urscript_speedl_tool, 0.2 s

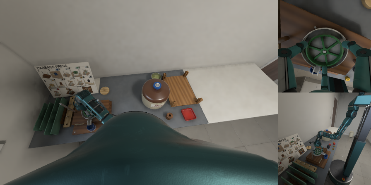R -396 715 252, 0 100 0, 100 0 -3, 106, tips 0 -62 153, 53 31 153, -52 30 153. Base. Camera 803, 0 87 50, 100 0 0

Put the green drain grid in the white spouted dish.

speedl(in_tool([0.000, 0.000, 0.000, 0.00, 0.00, 0.00]), a=5)
rq_move(67)
set_thumb([0.000, -0.024, -0.003])
set_index([0.052, 0.021, -0.001])
set_middle([-0.052, 0.021, 0.000])
set_base([0.000, 0.000, 0.00])
